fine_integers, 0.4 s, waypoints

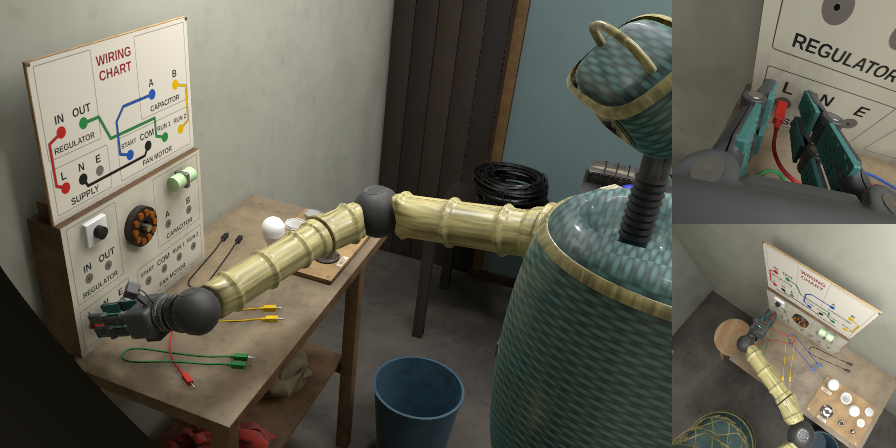R 918 225 85, 91 13 -39, 15 -99 1, 26. Camera 15 937 907, 43 -77 -48, -86 -51 5
91773,22484,8480,-25497,-1977,-16961,2602

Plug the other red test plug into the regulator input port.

87065,20746,11352,-25733,-6976,-13055,5003
